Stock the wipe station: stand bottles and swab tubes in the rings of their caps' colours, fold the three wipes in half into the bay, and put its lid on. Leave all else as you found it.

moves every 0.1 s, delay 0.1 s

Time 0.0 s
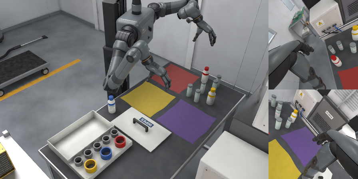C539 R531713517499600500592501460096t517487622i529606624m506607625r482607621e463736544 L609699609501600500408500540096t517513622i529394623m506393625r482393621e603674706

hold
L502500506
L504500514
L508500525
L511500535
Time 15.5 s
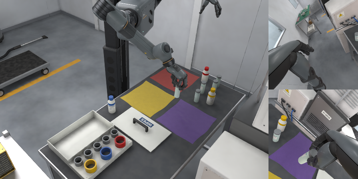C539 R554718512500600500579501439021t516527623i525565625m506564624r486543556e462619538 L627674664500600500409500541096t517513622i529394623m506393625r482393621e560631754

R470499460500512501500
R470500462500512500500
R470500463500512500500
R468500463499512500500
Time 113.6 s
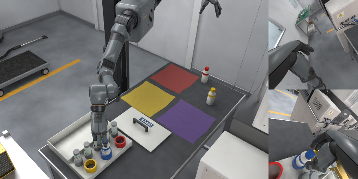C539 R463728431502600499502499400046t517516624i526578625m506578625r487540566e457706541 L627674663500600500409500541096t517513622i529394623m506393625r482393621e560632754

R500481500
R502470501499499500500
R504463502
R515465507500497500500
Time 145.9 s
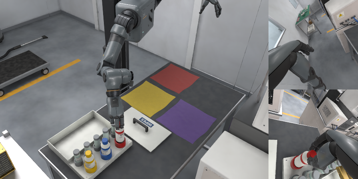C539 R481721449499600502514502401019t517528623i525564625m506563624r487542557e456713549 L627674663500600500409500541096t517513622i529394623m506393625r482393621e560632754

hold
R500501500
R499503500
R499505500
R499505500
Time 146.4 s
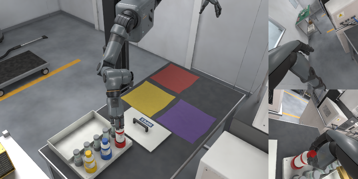C539 R480722449499600502514502401019t517528623i525564625m506563624r487542557e456713549 L627674663500600500409500541096t517513622i529394623m506393625r482393621e560632754

R500505500
R500505500
R500505500
R500505501
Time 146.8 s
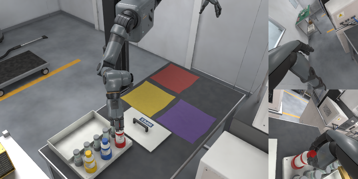C539 R480725449499600501514502401019t517528623i525564625m506563624r487542557e456714550 L627674663500600500409500541096t517513622i529394623m506393625r482393621e560632754

R500505501
R500505500
R500505500
R500505500
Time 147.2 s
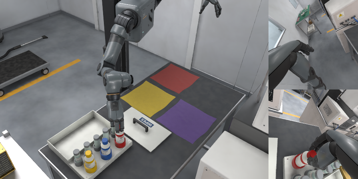C539 R480727449499600502514502401019t517528623i525564625m506563624r487542557e456715551 L627674663500600500409500541096t517513622i529394623m506393625r482393621e560632754

R500505500
R500505500
R500505500
R500505500
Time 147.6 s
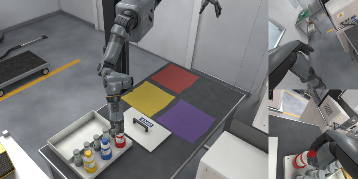C539 R480729449499600502514502401019t517528623i525564625m506563624r487542557e456715551 L627674663500600500409500541096t517513622i529394623m506393625r482393621e560632754

R500504501500500501500
R500499500500500500500
hold
hold
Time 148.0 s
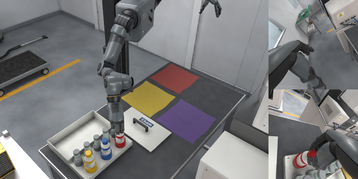C539 R480729449499600501514501401019t517528623i525564625m506563624r487542557e456715552 L627674664500600500409500541096t517513622i529394623m506393625r482393621e560632754

hold
hold
hold
R500500500t500508498i500496499m500496498
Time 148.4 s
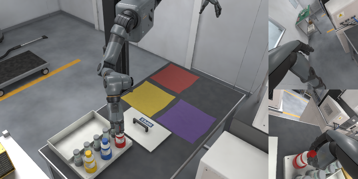C539 R480729449499600501514501401019t517528623i525564625m506563624r487542557e456715552 L627674664500600500409500541096t517513622i529394623m506393625r482393621e560632754

R500500500500500501500t500501500i500499500m500499500
Rt500499500i500501500m500501500
Rt500499500i500502500m500502500
Rt500499500i500502500m500502500
Rt500498500i500503500m500503500
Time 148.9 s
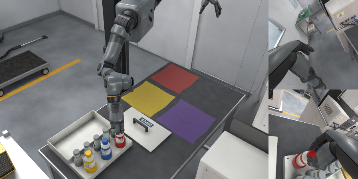C539 R480729449498600501514501401023t516526623i525566625m506565625r487542557e456715552 L627674664500600500409500541096t517513622i529394623m506393625r482393621e560632754

Rt500492500i501509500m500510500r500499503
Rt500489500i501511500m500512500r500499505
Rt500492500r500499505
Rr500499506
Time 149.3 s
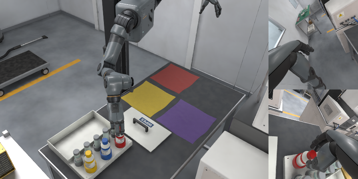C539 R480729449498600501514501401042t516517623i526575625m506576625r487541561e456715552 L627674663500600500409500541096t517513622i529394623m506393625r482393621e560632754

Rr500499505
hold
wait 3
Lr501506501
Lr503532498
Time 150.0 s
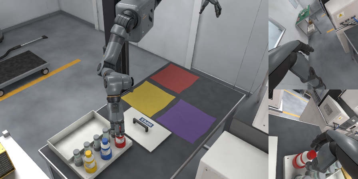C539 R480729449498600501514501401046t516515623i526578625m506578625r487540566e456715552 L627674664500600500409500541096t517513622i529394623m506393625r482393621e560632754

Lr505561475
Lr504554454
Lr502528452
Lr500506472
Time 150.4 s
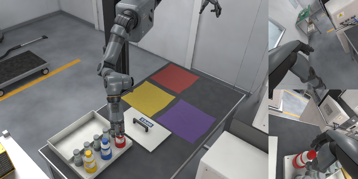C539 R480729449498600501514501401046t516515623i526578625m506578625r487540566e456715552 L627674663500600500409500541096t517513622i529394623m506393625r487454596e560632754

hold
Lr500500496
R499496501 L500501499t500495501i500504501m500505500
R499487501 L499504496500501500500t500490502i499510501m500511500
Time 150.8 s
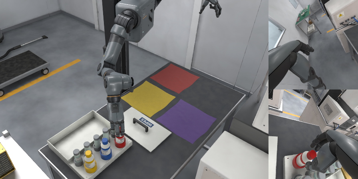C539 R480729449498600501514501401046t516515623i526578625m506578625r487540566e456715552 L627674664500600500409500541096t517513622i529394623m506393625r487460568e560632754

R501476501 L498508492500502500500t500486502i499511501m500512500
R503467501 L498512488500503500500t500489501i499512500m500512500
R510465505500499500500 L498514485500503500500t500493500i499511500m500512500
R522473513500496499500 L498516484500503500500i499511500m500512500
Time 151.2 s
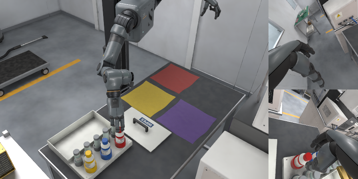C539 R481718449498600501514501401046t516515623i526578625m506578625r487540566e456712547 L626678659500600500410500544072t517498626i528409625m506408625r487459567e565635752

R534484520500494499500 L498516483500504500500t500496498i499511500m500511500
R540493523500493500500 L497516483500504500500t500491499i500504500m500505500
R541499523500493500500 L497517483499503500500t500489500i500504500m500504500
R542501523500493499500 L497517483499504500500t500492500i500505499m500506499r500500499
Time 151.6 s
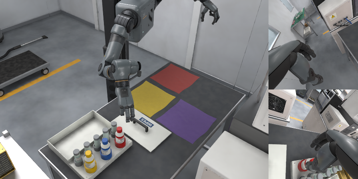C539 R494712457499600500521501402046t516515623i526578625m506578625r487540566e459713548 L625684653500600500412500548056t517493623i527420625m506420625r487459567e571641750

R542501524501493499500 L497516483500504500500t500499500i500502500m500502500r500501500
R542501524501493500500 L497516483500504500500t500498500i500501500m500501500
R542501524500493500500 L498516483500504500500i500499500m500498500r500500501
R541502526500493499500 L498516483500503500500
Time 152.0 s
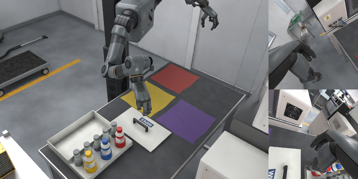C539 R514713468499600500533501405046t516515623i526578625m506578625r487540566e464717550 L624692644500600500416500553046t517486624i526423625m506423624r487460567e581650746

R540502527500492499500e507504503 L497516483500503500500i500499500m500499500
R539503529500492499500 L497516483499504499500
R537505530500493499500 L497517483499504499500
R536506532501493499500 L497517483500504500500
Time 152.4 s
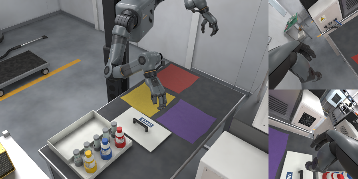C539 R529714479500600500542500409046t516515623i526578625m506578625r487540566e467719551 L623698638500600500418500557046t517485624i526422625m506422624r487460567e585656742

R535505533500493500500 L497516483500504500500
R533506534500493500500 L497516483500504500500
R531507535500493499500 L497516484500503500500
R531508536501492499500 L497515483499503500500
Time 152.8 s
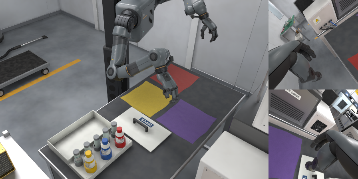C539 R546717495500600500552500415046t516515623i526578625m506578625r487540566e472722554 L622707630500600501422499562046t517485624i526422625m506422624r487460567e591665735

R530508537501492500500 L497516483499504500500
R528509538500492500500 L498516483500504500500
R527510539500492500500 L498516483500504500500
R526510539500492500500 L497516483500504500500
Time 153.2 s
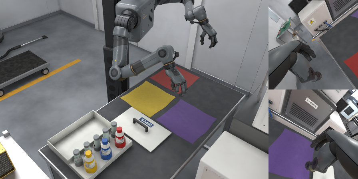C539 R558721512500600500562500421046t516515623i526578625m506578625r487540566e475724557 L621714622500600501425499567046t517485624i526422625m506422624r487460567e594671729

R525510540500492500500e505504504 L497516483500503500500
R523511541501493500500 L497516483499503499500e505509486
R522511541501493500500 L497516483499504499500
R522511541501493499500 L498516484500504500500
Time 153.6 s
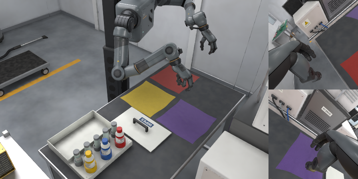C539 R568725527500600500569500428046t516515623i526578625m506578625r487540566e477726558 L620720615500600500429500570046t517485624i526422625m506422624r487460567e596675724

R522512541500493499500 L497517483500504500500
R522512542500492500500 L497516483500503500500
R522512542501492500500 L497516483499503500500
R521512541501493500500 L497516483499504500500
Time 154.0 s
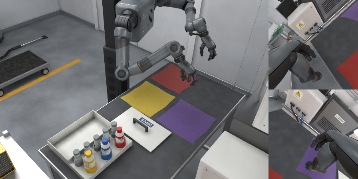C539 R578731547500600500578500437046t516515623i526578625m506578625r487540566e482728563 L619728607500600501433499574046t517485624i526422625m506422624r487460567e598681716

R520511540500493500500 L497516484500504500500
R519510536500494500500 L498514485500503500500
R515508529501495500500 L498511488500502500500
R511506521501496500500 L499508492500502500500
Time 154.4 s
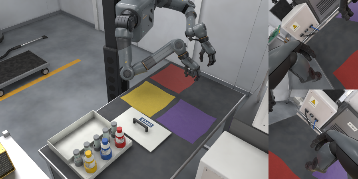C539 R586735562500600500583500444046t516515623i526578625m506578625r487540566e487729565 L618734601500600501437499577046t517485624i526422625m506422624r487460567e598684711

R507503514 L499504495
R503501506500499499500 L499502498
Re499499496
L500500500
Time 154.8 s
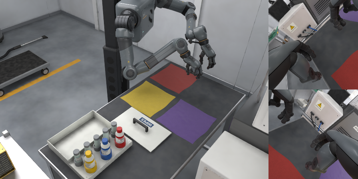C539 R589736569500600500585500447046t516515623i526578625m506578625r487540566e490729567 L618737599500600501438499579046t517485624i526422625m506422624r487460567e598685709

hold
hold
hold
B493500500
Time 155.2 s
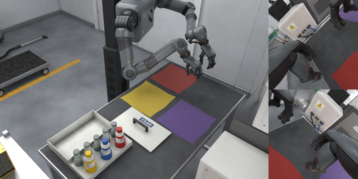C539 R589736568501600500585500447046t516515623i526578625m506578625r487540566e489729566 L618737599500600501438499579046t517485624i526422625m506422624r487460567e598685709

B479500500
B464500500
L495496502499500499500 B452500499
B445500499
